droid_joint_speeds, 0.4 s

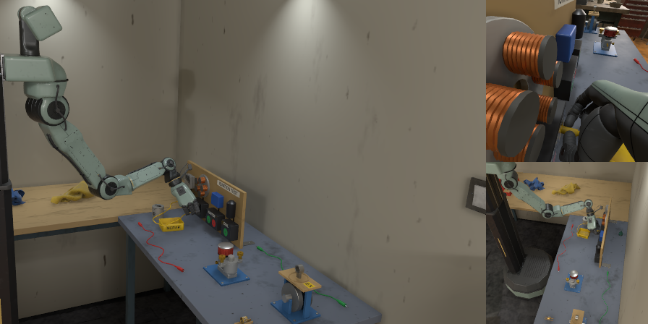R joints -19 29 72 -36 -92 123, 734 86 53, 48 9 -87, -11 -98 -17, 0, tips 18 44 128, 25 67 131, 8 54 76, -13 52 68. Torso joints 655. Base. Camera -208 -1763 830, 52 82 -24, 85 -52 7

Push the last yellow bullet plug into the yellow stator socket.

[0.00, -0.04, 0.07, 0.00, -0.03, -0.02, 1.00, 0.000, 0.000, 0.000, 0.000, 0.000, 0.000, 0.000, 0.000, 0.000, 0.000, 0.000, 0.000, 0.000, 0.000, 0.000, 0.000]
